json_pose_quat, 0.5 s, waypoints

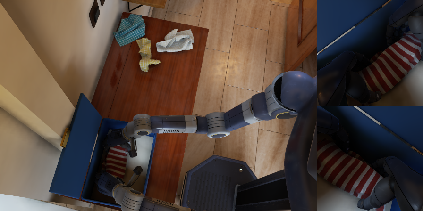R 608 -16 33, -7 18 -98, 98 18 -4, 81, tips 15 0 125, 21 94 125, 4 97 125, -12 95 122, -28 96 107. L 601 104 36, 6 -21 -98, -98 19 -10, 66, tips 15 -6 124, 21 -87 125, 4 -88 125, -13 -88 121, -27 -90 109. Base. Camera 401 215 1233, 7 -37 -93, -97 -23 2
{"right": {"position": [0.608, -0.016, 0.033], "rotation": [0.087, -0.639, -0.763, -0.046], "gripper": 0.081, "thumb": [0.015, 0.000, 0.125], "index": [0.021, 0.094, 0.125], "middle": [0.004, 0.097, 0.125], "ring": [-0.012, 0.095, 0.122], "little": [-0.028, 0.096, 0.107]}, "left": {"position": [0.601, 0.104, 0.036], "rotation": [0.042, 0.630, -0.769, 0.101], "gripper": 0.066, "thumb": [0.015, -0.006, 0.124], "index": [0.021, -0.087, 0.125], "middle": [0.004, -0.088, 0.125], "ring": [-0.013, -0.088, 0.121], "little": [-0.027, -0.090, 0.109]}, "base": [0.000, 0.000, 0.000]}

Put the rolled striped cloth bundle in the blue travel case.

{"right": {"position": [0.608, -0.016, 0.038], "rotation": [0.090, -0.638, -0.763, -0.043], "index": [0.021, 0.094, 0.126], "middle": [0.004, 0.095, 0.125], "ring": [-0.012, 0.094, 0.122]}, "left": {"position": [0.600, 0.104, 0.042], "index": [0.021, -0.088, 0.126], "middle": [0.004, -0.087, 0.126], "ring": [-0.013, -0.087, 0.122]}}
